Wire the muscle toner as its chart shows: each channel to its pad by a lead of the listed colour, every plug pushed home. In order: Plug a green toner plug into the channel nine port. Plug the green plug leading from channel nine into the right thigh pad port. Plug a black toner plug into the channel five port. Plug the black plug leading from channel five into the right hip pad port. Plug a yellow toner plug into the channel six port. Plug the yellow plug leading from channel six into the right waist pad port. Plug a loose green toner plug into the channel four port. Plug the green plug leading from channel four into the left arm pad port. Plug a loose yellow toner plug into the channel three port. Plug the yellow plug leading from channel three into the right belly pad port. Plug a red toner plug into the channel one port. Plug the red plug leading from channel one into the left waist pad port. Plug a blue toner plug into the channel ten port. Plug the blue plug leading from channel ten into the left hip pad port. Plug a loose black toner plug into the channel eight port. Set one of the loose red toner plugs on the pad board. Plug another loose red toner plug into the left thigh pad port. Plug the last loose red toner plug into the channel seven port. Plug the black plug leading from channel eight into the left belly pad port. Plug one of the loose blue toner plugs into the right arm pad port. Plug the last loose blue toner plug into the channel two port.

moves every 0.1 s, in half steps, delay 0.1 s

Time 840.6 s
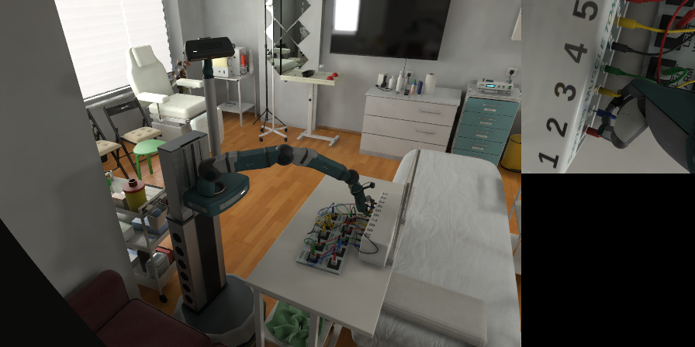C530 R635755603578549538469584456001t517535606i519555608m506545563e521671591

R514500496501500498500
hold
hold
hold
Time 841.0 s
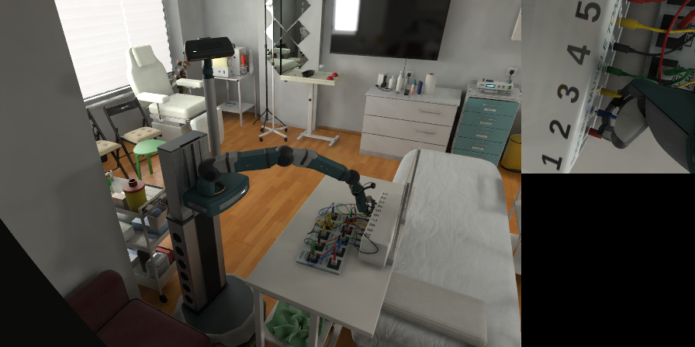C530 R636755602578549538469584456001t517535606i519555608m506545563e521672591

R518496497t503519489i504483489
R524494495t503520488i504482488
R522494494499500497500i504481487
hold
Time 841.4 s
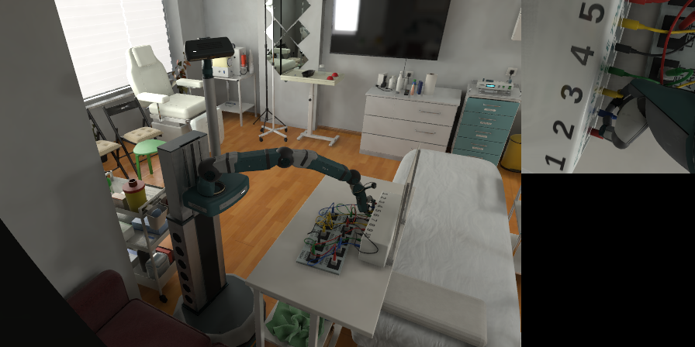C530 R637754602578550537468584456000t515535606i519556608m506545563e521675591

hold
hold
hold
R503498502500498500500t505518490i504482488
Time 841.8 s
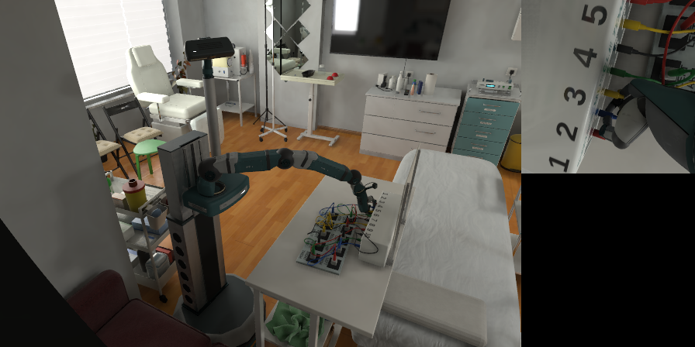C530 R638754601579549537468584457000t515535606i519556608m506545563e521676590

R496500502t504514492i503486491m500500499
R495502504500498500500t504511494i503488493
R495500504t503510495i502490494
R494500506t503509496i502491496
